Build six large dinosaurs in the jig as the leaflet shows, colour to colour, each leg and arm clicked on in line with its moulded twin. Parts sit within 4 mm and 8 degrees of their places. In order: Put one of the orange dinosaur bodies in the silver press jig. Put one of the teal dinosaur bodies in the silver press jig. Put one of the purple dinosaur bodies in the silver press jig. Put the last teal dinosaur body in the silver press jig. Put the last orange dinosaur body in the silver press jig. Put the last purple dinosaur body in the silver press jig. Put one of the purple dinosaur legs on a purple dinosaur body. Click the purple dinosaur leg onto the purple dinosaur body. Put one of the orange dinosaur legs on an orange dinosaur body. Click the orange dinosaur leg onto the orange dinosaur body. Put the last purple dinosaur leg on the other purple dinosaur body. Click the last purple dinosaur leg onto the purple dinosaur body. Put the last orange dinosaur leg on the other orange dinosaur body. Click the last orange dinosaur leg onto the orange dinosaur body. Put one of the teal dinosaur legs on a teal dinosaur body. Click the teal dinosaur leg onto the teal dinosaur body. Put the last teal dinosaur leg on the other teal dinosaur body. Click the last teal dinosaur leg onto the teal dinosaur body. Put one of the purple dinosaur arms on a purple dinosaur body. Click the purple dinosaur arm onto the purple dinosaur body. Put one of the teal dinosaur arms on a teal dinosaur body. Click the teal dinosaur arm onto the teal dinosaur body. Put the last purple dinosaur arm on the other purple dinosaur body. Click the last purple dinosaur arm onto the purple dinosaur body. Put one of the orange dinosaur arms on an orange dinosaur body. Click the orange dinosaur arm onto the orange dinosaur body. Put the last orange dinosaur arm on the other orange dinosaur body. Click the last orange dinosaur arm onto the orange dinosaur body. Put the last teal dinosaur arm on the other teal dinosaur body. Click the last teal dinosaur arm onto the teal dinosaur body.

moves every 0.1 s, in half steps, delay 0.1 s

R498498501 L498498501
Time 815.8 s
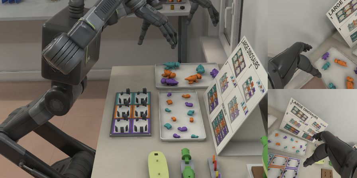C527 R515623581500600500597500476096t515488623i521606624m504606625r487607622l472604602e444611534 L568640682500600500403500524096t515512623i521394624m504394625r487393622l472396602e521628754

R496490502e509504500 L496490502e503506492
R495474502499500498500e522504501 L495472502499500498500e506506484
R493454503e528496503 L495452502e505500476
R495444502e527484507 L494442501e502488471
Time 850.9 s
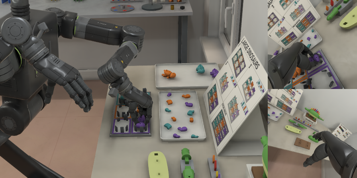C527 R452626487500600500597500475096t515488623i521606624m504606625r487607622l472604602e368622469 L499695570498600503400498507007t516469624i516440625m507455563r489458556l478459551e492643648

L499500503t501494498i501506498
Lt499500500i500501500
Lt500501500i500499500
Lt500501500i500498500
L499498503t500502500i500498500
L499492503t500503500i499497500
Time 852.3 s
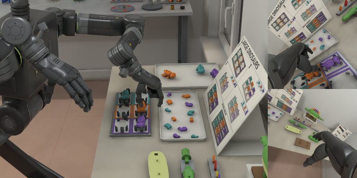C527 R452626487500600500597500475096t515488623i521606624m504606625r487607622l472604602e368622469 L511684589499600503400498506033t515486624i515421626m506456574r490459564l478460558e493636669

L565498605499498498500e477492605
L563498605r500500501e472492598
L563498605e468492594
L563498605498498501500e464492586
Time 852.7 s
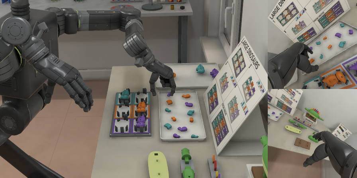C527 R452626487500600500597500475096t515488623i521606624m504606625r487607622l472604602e368622469 L524684610499600502400499505033t515486624i515421626m506457574r490460566l478460559e488634689

L563498605e461492579
L563498605499498498500e460492571
L564500607499498498500e459494565
L563498605e463494554
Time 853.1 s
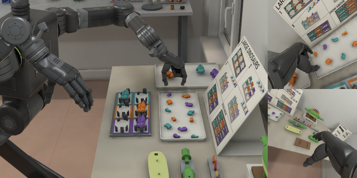C527 R452626487500600500597500475096t515488623i521606624m504606625r487607622l472604602e368622469 L537684631499600501400499504033t515486624i515420626m506457574r490460566l478460559e480633704

L562498604499498498500e466494546
L564498603499498498500e469494538
L565498605e473494532
L563498605499498498500e478496525
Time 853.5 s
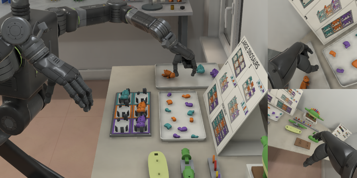C527 R452626487500600500597500475096t515488623i521606624m504606625r487607622l472604602e368622469 L548684649499600501400499503033t515486624i515420626m506457574r490460566l478460559e475632711

L562498604499496498500e484498518
L565498605e488496512
L564498603
L561500600499498498500
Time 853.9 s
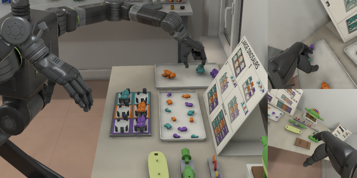C527 R452626487500600500597500475096t515488623i521606624m504606625r487607622l472604602e368622469 L563684673500600500400500501033t515486624i515420626m506457574r490460566l478460559e471631715

L546510578
L530520552
L515518524
L503510507
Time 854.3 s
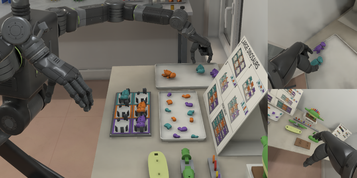C527 R452626487500600500597500475096t515488623i521606624m504606625r487607622l472604602e368622469 L570687685500600500400500501033t515486624i515420626m506457574r490460566l478460559e472632714

L500502500
hold
hold
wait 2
L497498499
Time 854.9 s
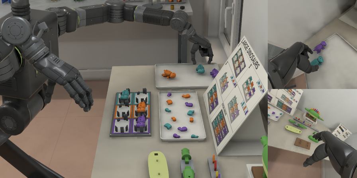C527 R452626487500600500597500475096t515488623i521606624m504606625r487607622l472604602e368622469 L570688685500600500400500501033t515486624i515420626m506457574r490460566l478460559e472633713

hold
L497498499
L499498498
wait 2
L497508499t500495500i500505500
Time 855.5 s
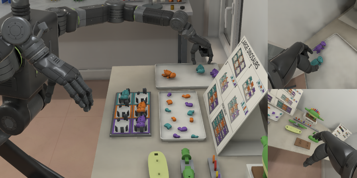C527 R452626487500600500597500475096t515488623i521606624m504606625r487607622l472604602e368622469 L570688685500600500400500501033t515486624i515420626m506457574r490460566l478460559e472633713

L497518499
L499526498t500495500i500506500
L499528498t500496500i500506500
L499526498t500496500i500507500
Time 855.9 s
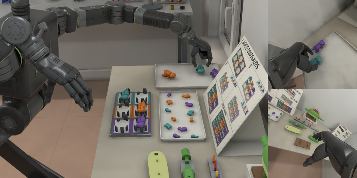C527 R452626487500600500597500475096t515488623i521606624m504606625r487607622l472604602e368622469 L570693685500600500400500501024t515481625i515427626m506457574r490460566l478460559e473635713

L498520501t499496500i500507500
L498512501t499496500i500507500
L498506501t500495500i501507500
L500502500t500495500i500507500
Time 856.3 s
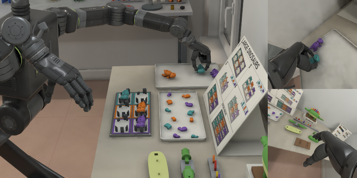C527 R452626487500600500597500475096t515488623i521606624m504606625r487607622l472604602e368622469 L570696685500600500400500501015t515476625i515436626m506457574r490460566l478460559e473636713

Lt500495500i500507500
Lt500495500i501507500
Lt500499500i500503499
Lt500495499i501507498
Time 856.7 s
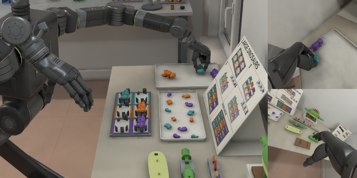C527 R452626487500600500597500475096t515488623i521606624m504606625r487607622l472604602e368622469 L570696685500600500400500501009t515473625i516441627m506457574r490460566l478460559e473636712

Lt501490497i502510496m500500497r500500497l501500498
Lt501487496i502512496
Lm500500497r500500497l501499497
L498496501t502486497i502512496m500500497r500500497
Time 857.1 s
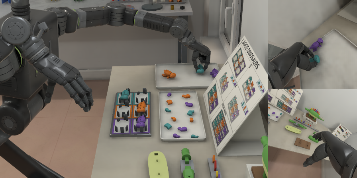C527 R452626487500600500597500475096t515488623i521606624m504606625r487607622l472604602e368622469 L570696685500600500400500501008t515472624i516442626m506456571r490460563l479460557e473636712

L498492501i502513496m500500497l500500498
L500478500t501487497m500500497r500500497l500500498
L499464498
L489442490m500500497r500499497l500499498
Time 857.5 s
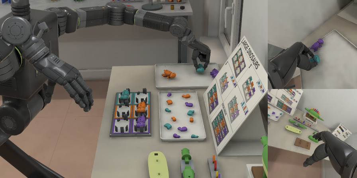C527 R452626487500600500597500475096t515488623i521606624m504606625r487607622l472604602e368622469 L570693685501600500400501501007t515471625i516442626m506456568r490460560l479460554e473635713

L473432479e486472517
L447446456m500500497r500499498l500499498e478474525
L422476434e475486527
L410498422501502502500m500499498r500499498l500499498e474496525
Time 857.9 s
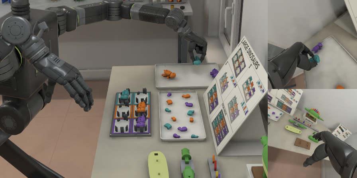C527 R452626487500600500597500475096t515488623i521606624m504606625r487607622l472604602e368621469 L563683678501600500400501501007t515471625i516442626m506456565r490459558l478459552e470631716

L409498420e481498517
L409500420499504503500e486498513
L408500419
L410498422
